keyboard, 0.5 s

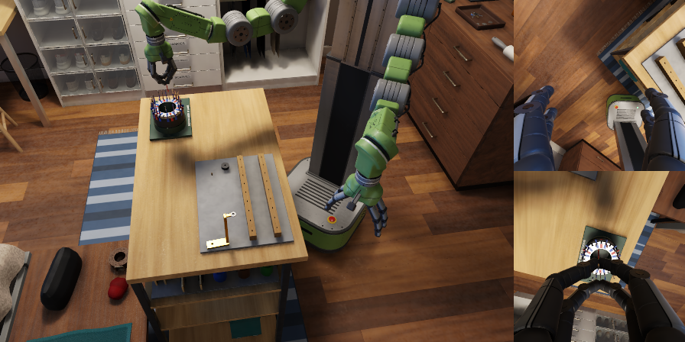R -337 834 1221, 0 100 1, -89 1 -45, 0, tips 18 -6 145, 18 5 145, -18 5 145, -18 -5 145. L 271 869 635, 0 100 0, -82 0 58, 126, tips 18 74 147, 18 -74 147, -18 -74 147, -18 74 147. Base. Camera 1908, 0 74 68, 100 0 0

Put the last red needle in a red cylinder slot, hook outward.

R> a2 f46 w1 e2
